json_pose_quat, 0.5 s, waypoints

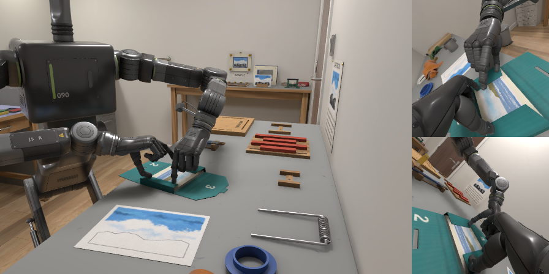R 409 116 850, 32 49 -81, 26 78 57, 47, tips 16 5 121, 15 91 125, 6 44 75, -10 40 66, -21 39 59. L 452 171 826, -8 -2 -100, -33 94 1, 62, tips 15 5 124, 15 -99 125, 6 -44 75, -10 -41 66, -21 -39 60. Base. Camera 1109 -301 1177, -73 62 -29, 64 77 0
{"right": {"position": [0.409, 0.116, 0.850], "rotation": [0.116, 0.173, 0.936, 0.284], "gripper": 0.047, "thumb": [0.016, 0.005, 0.121], "index": [0.015, 0.091, 0.125], "middle": [0.006, 0.044, 0.075], "ring": [-0.010, 0.040, 0.066], "little": [-0.021, 0.039, 0.059]}, "left": {"position": [0.452, 0.171, 0.826], "rotation": [0.042, 0.169, -0.985, 0.004], "gripper": 0.062, "thumb": [0.015, 0.005, 0.124], "index": [0.015, -0.099, 0.125], "middle": [0.006, -0.044, 0.075], "ring": [-0.010, -0.041, 0.066], "little": [-0.021, -0.039, 0.060]}, "base": [0.000, 0.000, 0.000]}

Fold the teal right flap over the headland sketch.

{"right": {"position": [0.398, 0.088, 0.869], "rotation": [0.118, 0.178, 0.928, 0.304], "gripper": 0.059, "thumb": [0.018, -0.005, 0.121], "index": [0.015, 0.090, 0.125], "ring": [-0.010, 0.039, 0.066]}, "left": {"position": [0.451, 0.173, 0.814], "rotation": [0.046, 0.169, -0.985, 0.007], "gripper": 0.047, "thumb": [0.015, 0.000, 0.125], "middle": [0.006, -0.043, 0.075]}}
